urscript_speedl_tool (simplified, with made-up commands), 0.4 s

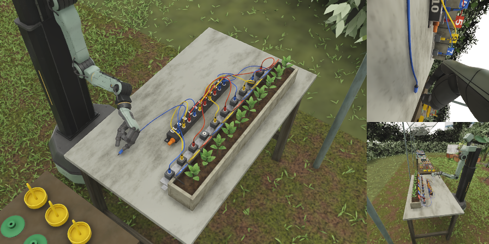R -279 1424 1029, -47 50 -73, 83 -2 -55, 7, tips 20 38 148, 21 75 150, 8 52 90, -13 48 80. Base. Camera 2270, 0 77 63, 100 0 0

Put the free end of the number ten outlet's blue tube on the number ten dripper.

speedl(in_tool([0.039, 0.005, 0.026, 0.10, 0.20, 0.06]), a=5)
rq_move(240)
set_thumb([0.000, 0.000, 0.000])
set_index([0.000, 0.000, 0.000])
set_middle([0.000, 0.000, 0.000])
set_ring([0.000, 0.000, 0.000])
set_base([0.000, 0.000, 0.000])
